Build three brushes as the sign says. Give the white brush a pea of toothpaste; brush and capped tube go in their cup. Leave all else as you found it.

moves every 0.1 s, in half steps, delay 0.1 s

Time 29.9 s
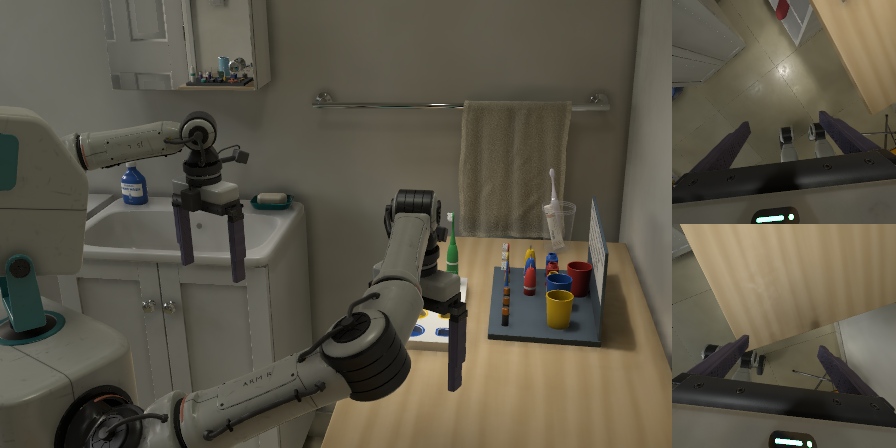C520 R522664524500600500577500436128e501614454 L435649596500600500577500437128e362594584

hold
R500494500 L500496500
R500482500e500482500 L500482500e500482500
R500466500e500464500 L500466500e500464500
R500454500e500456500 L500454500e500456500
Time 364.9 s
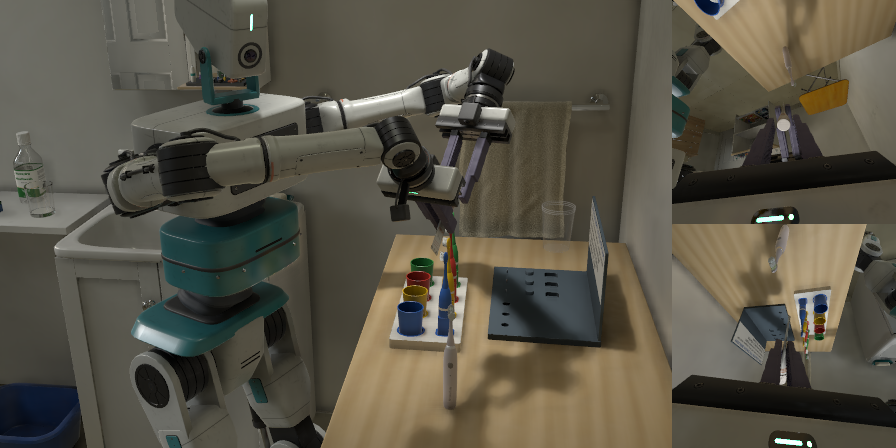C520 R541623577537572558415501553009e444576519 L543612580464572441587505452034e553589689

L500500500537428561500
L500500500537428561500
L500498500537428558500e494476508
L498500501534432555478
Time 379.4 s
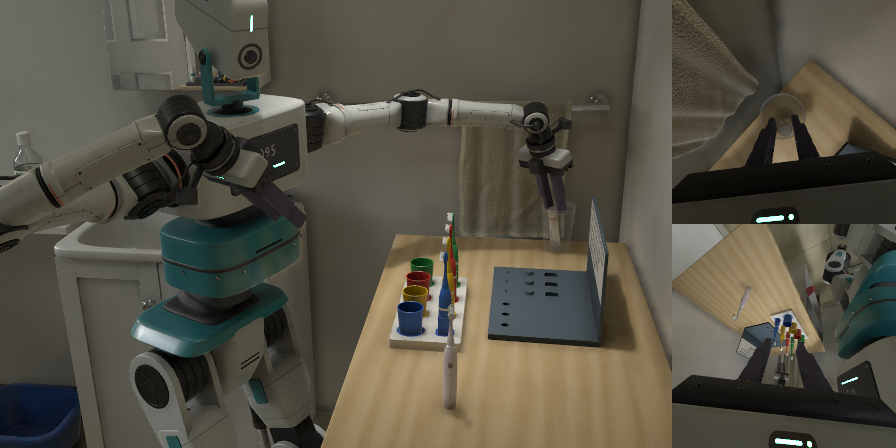C520 R475610560550572548430501571046e373590514 L634673734529594520561498421029e539606727

L488466489
L479476470500508503500
L470486450500516503500
L456488425498524504500
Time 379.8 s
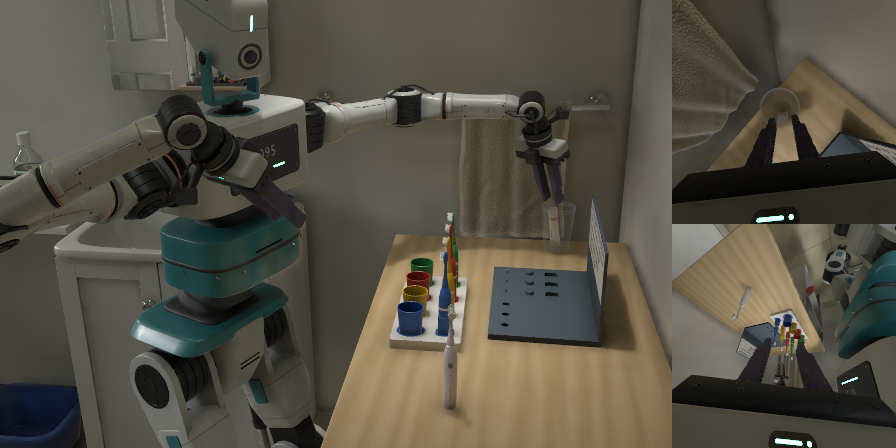C520 R474610560550572548430501571046e373590514 L630667729529594519558498418029e537604730

L446488407497530505500
L442488399495534507500
L439488396497534508500
L441488395497534505500
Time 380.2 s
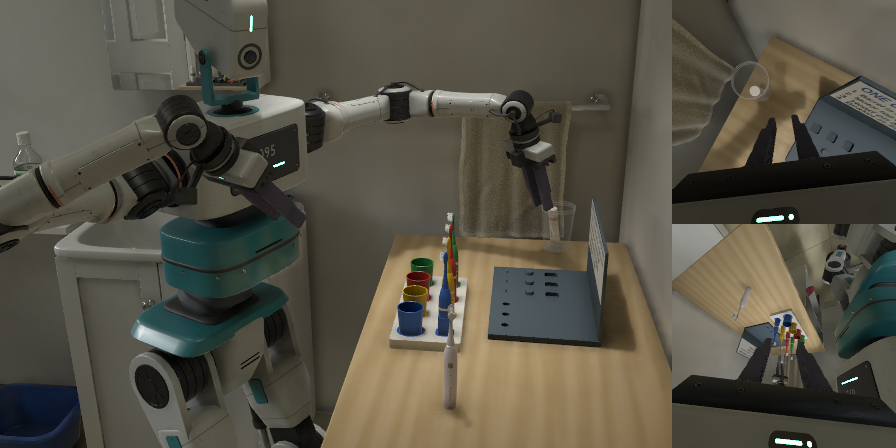C520 R474610560550572548430501571046e373590514 L618664708529595510538498407029e532602736

L439488396497534505511
L439488396495534504500
L441488395495534504500
L441488395495534504500
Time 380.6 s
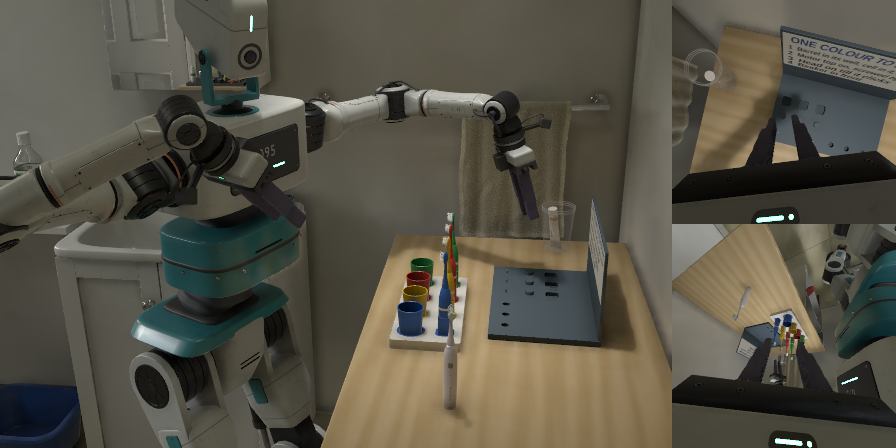C520 R474610560550573548430501571046e373590514 L604661685528596501513497401029e531602737

L439488396496534501500
L439486396496534501500
L439486396496534501500e526498472
Re498498501 L441486395496534498500e528494468
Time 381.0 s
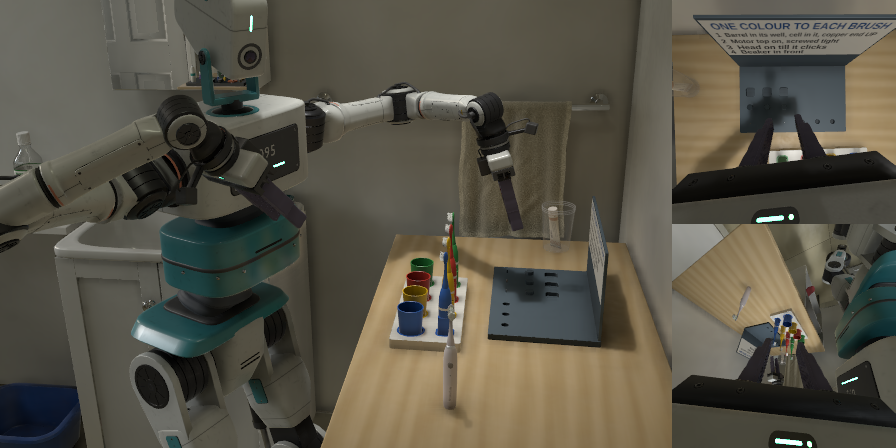C520 R474610560550573548430501571046e373590514 L591658662527596491487495401040e534603733

L442488397496534498500
L441486398496534498500
L441486398495532497500
L441486398495532497500
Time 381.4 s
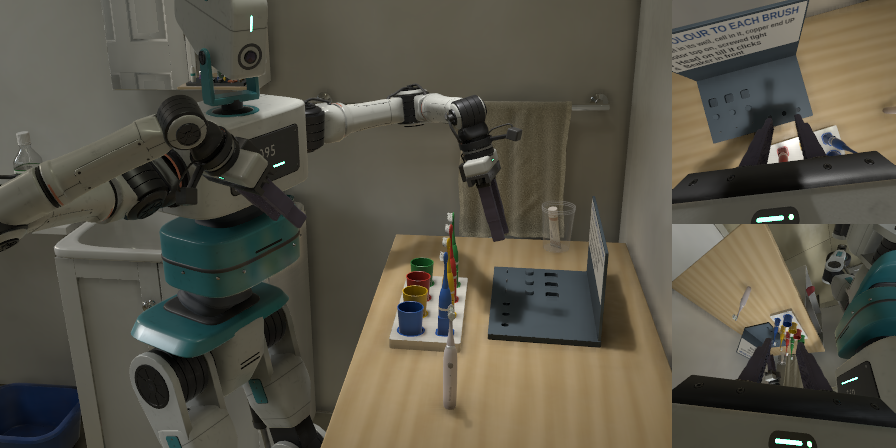C520 R474610560550573548430501571046e373590514 L578655639525595482462493408040e541602725

L441486398496534495500
L441486398495534494500
L442486397493532492500e530492431
L439486396493532492500
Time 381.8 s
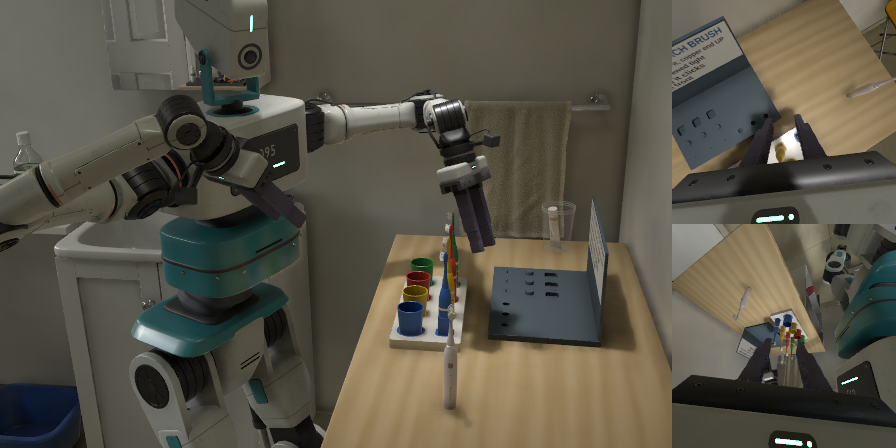C520 R474610560550573548430501571046e373590514 L565652616523593473439492421040e549603711

L439486396493532492500
L441486398495532491500
L441486398495532491500
L441486398494532490500
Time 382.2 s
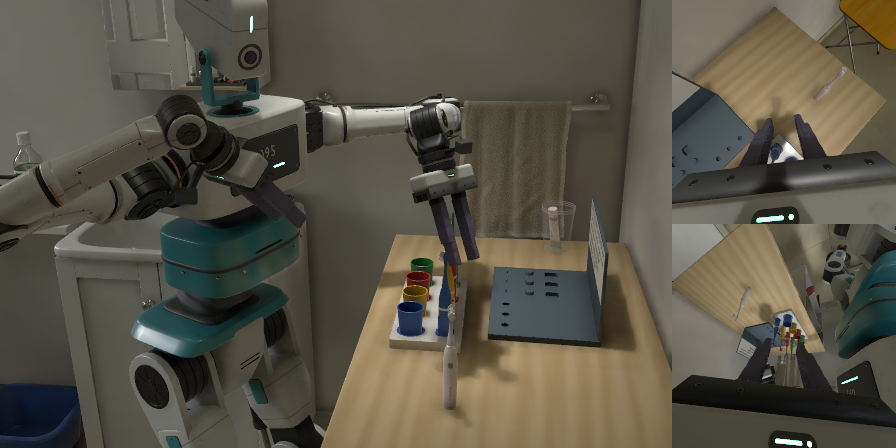C520 R474610560550573548430501571046e373590514 L551649593522591464421494439040e554602692

L442484402494532490500
L451486416495526491500
L462490435496520493500
L476494457496514495500
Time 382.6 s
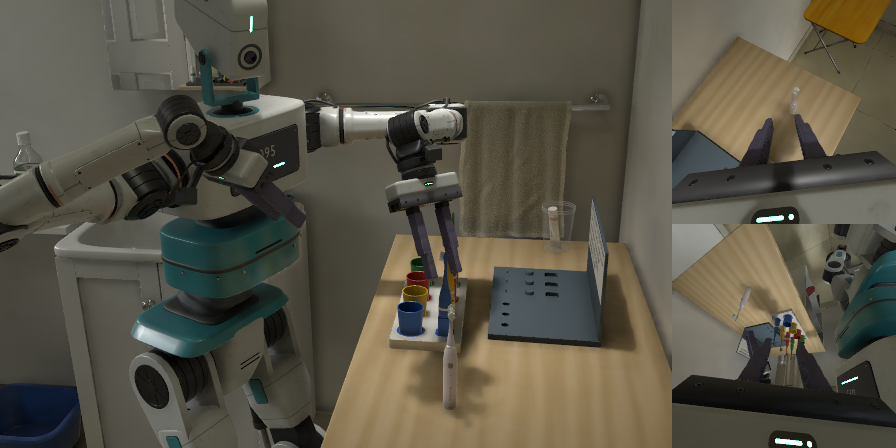C520 R474610560550573548430501571046e373590514 L539646573520588457410499457040e555600673

L486496478497508497500
L494498490
hold
L499500498497500500500
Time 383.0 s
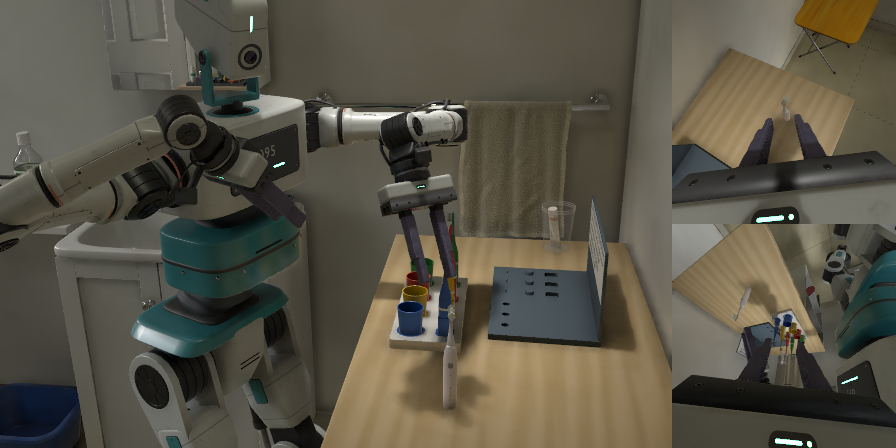C520 R474610560550572548430501571046e373590514 L537645568519587455408500462040e554600667

hold
L501500502500500500500
hold
hold
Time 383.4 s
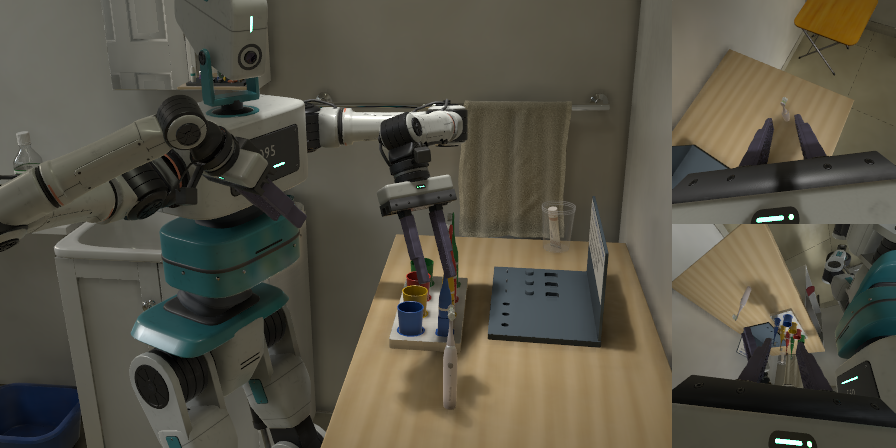C520 R474610560550572548430501571046e373590514 L536645568519587454408500462040e554600667

L500500500
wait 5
L501522492500498500500
L504546483500496500500
L509560474
L514562467
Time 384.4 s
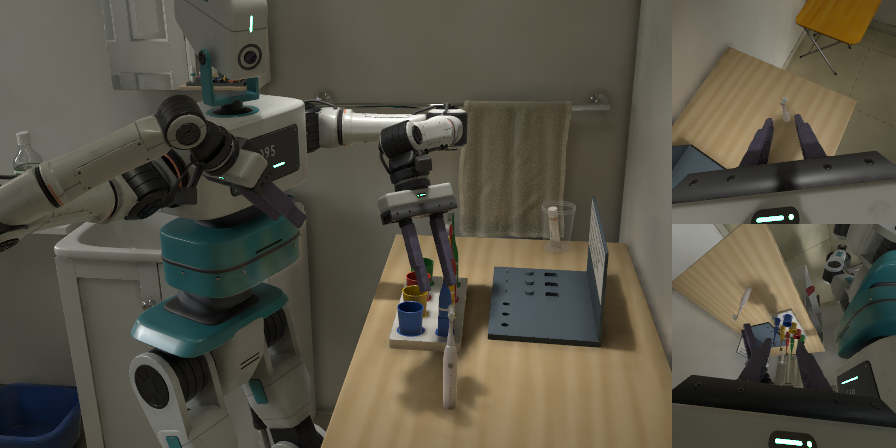C520 R474610560550572548430501571046e373590514 L537650567520587454408500460040e553602666

L515566466
L514564467
L512552471
L509540479
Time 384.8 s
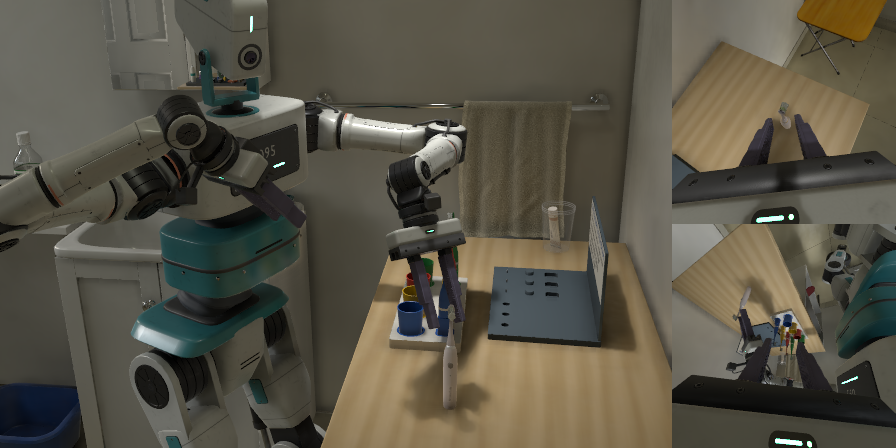C520 R474610560550573548430501571046e373590514 L540664559520587455408500460040e552610661

L505522490
L503506497
hold
L500500500500500500460
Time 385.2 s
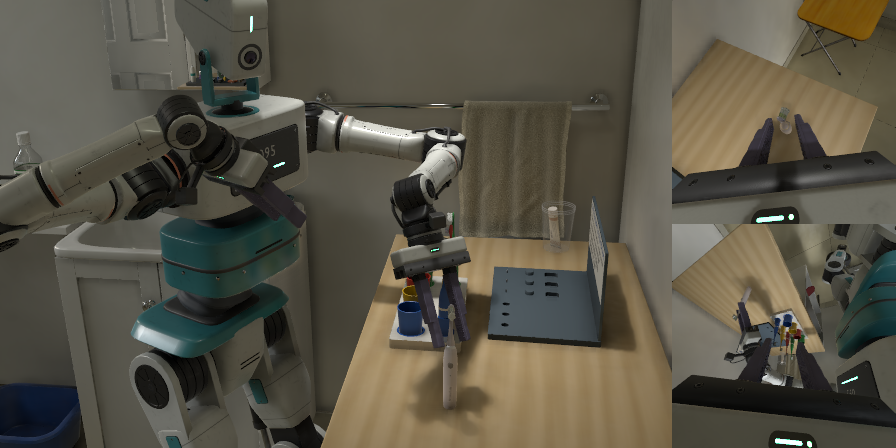C520 R474610560550572548430501571046e373590514 L541670556520587454408500460040e551612659

hold
hold
hold
hold
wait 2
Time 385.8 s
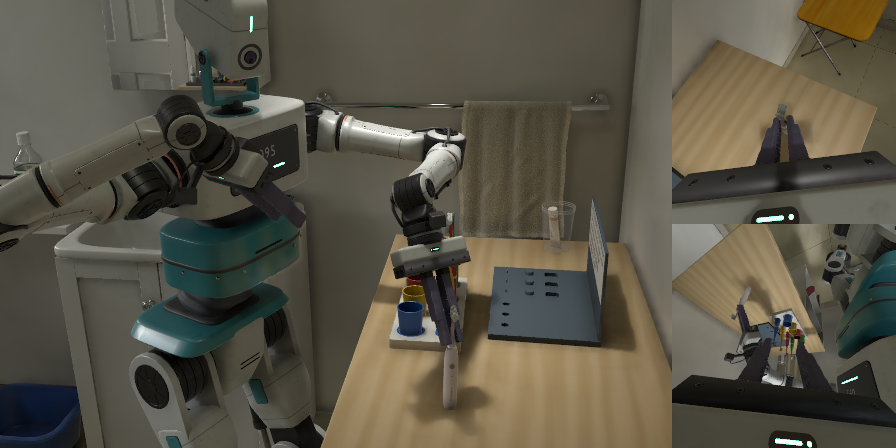C520 R474610560550572548430501571046e373590514 L541669556520587454408500460012e551612659

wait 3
L501472502
L504442507501498502500
L516432531501492502500
L531440560503486503500
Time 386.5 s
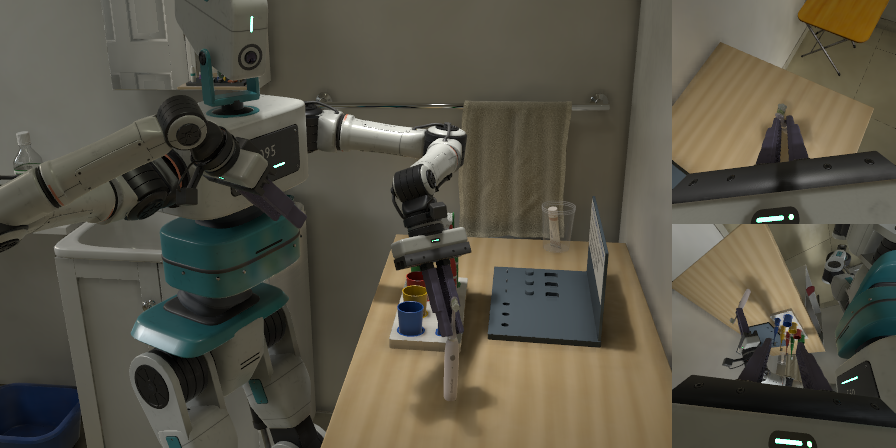C520 R474610560550572548430501571046e373590514 L542663557520587455408500460011e552609659

L545460583504480505500
L551478593504478505500
L554488596504478505500
L554488599505476506500
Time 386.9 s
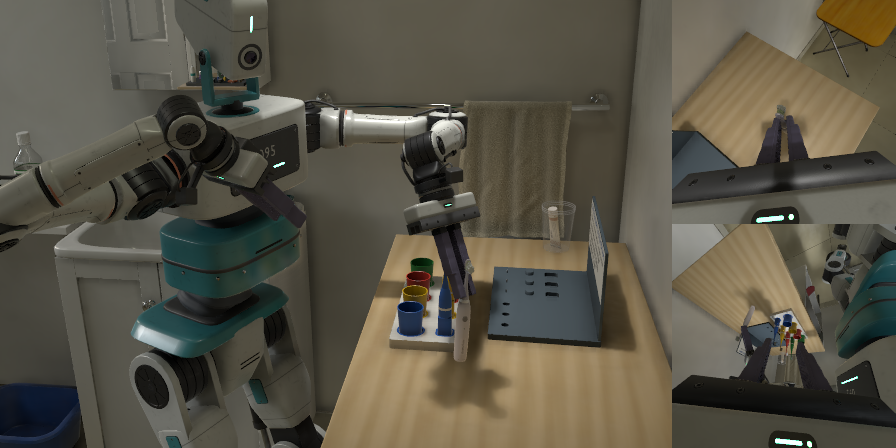C520 R474610560550572548430501571046e373590514 L551654574523588459415499448011e555604673

L554488599505476503500
L553488597505476503500
L553488597505476503500
L554488596504476502500
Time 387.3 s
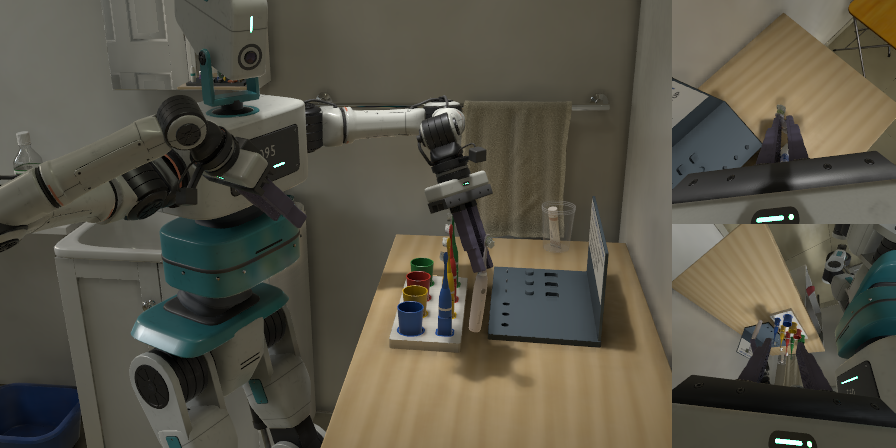C520 R474610560550572548430501571046e373590514 L562652596527590467426498433011e554603692

L553488597503476503500
L554488599504476502500
L553488597504478502500
L553488597503476500500
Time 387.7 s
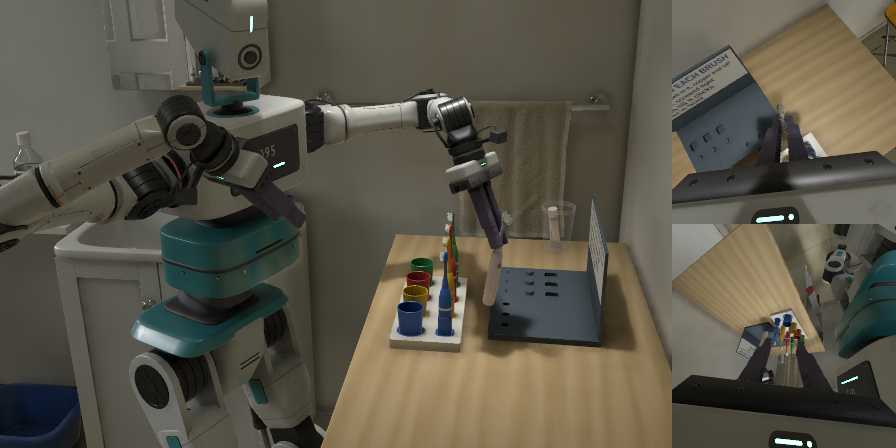C520 R474610560550572548430501571046e373590514 L574649618531592474439498420011e550602709

L553488597503476500500
L553488597503476500500e468490552
L554488596503476500500
L553488597503476497500
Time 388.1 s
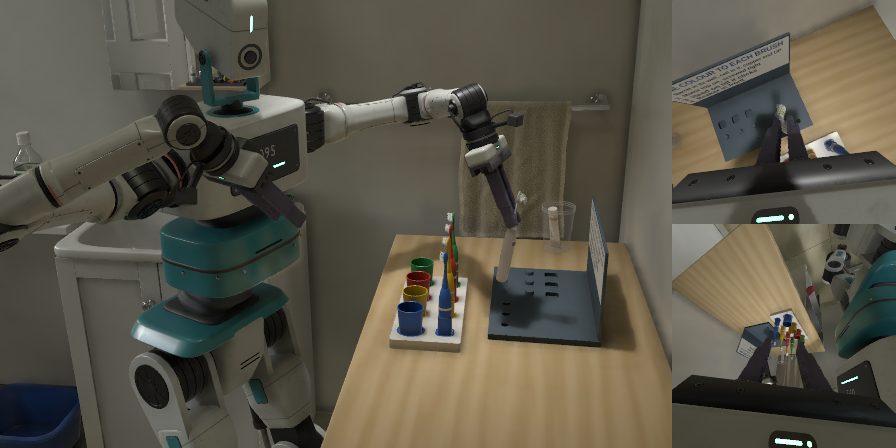C520 R474610560550572548430501571046e373590514 L586646639534592482455499411011e543601722

L553488597503476497500
L553486597503476497500
L553486597502476499500
L553486597500476497500
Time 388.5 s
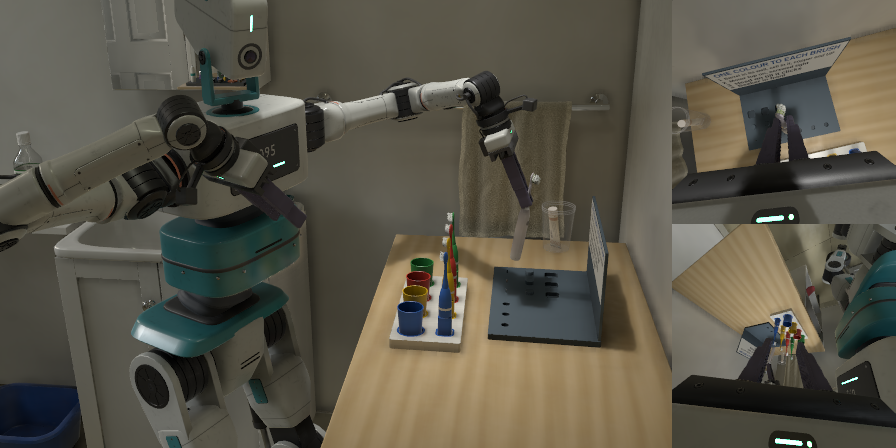C520 R474610560550572548430501571046e373590514 L598643661538592490472501404011e536600731

L553488597502476496500
L553486597502476496500
L553486597502476496500
L553486597502476496500
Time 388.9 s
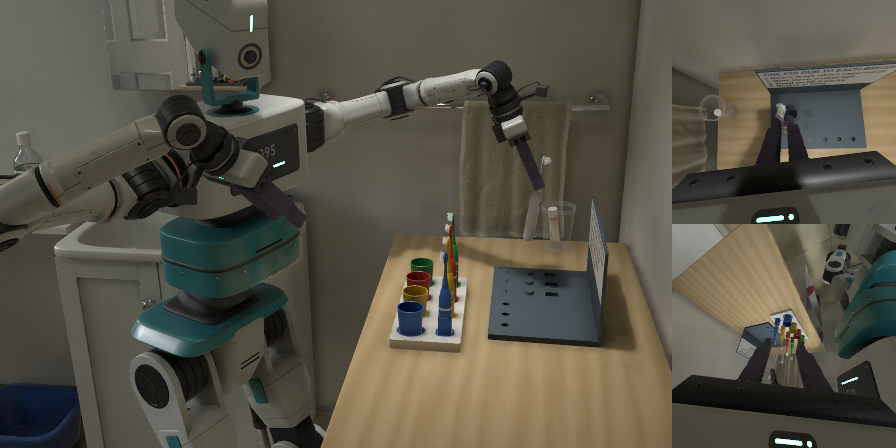C520 R474610560550572548430501571046e373590514 L610641683540591497490502401011e532600736

L553486597500476494500
L553486597500476494500
L553486597502476493500
L553488597502478493500
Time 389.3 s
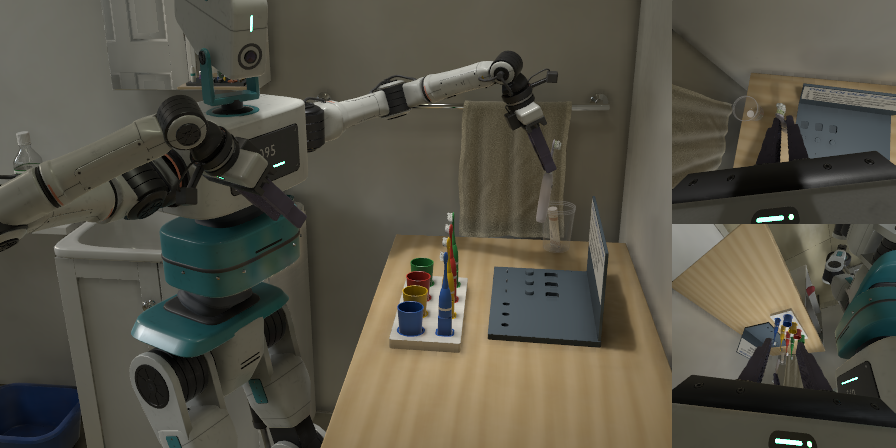C520 R474610560550572548430501571046e373590514 L621638705543590505508502400011e530600737

L553490597502478493500
L553492595501476492500
L547494581501480492500
L538494568502484493500e514492483
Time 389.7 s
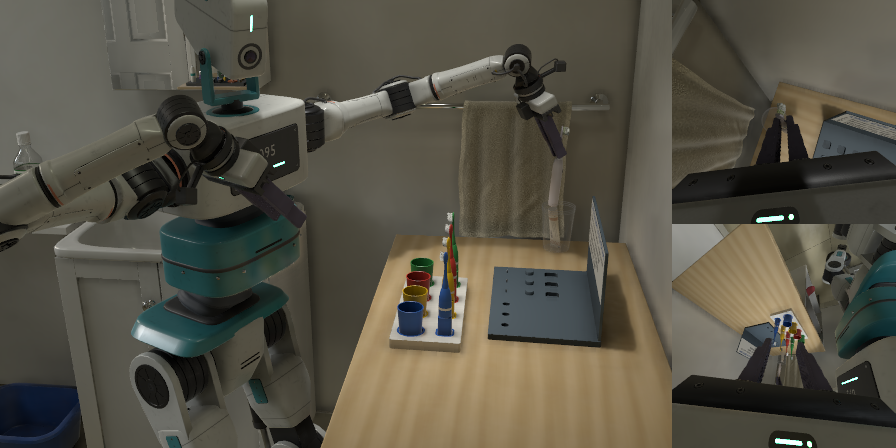C520 R474610560550572548430501571046e373590514 L633636727545588513526501403011e533600735

L525496544502490496500e511490485
L515498524500494497500
L508498509
hold
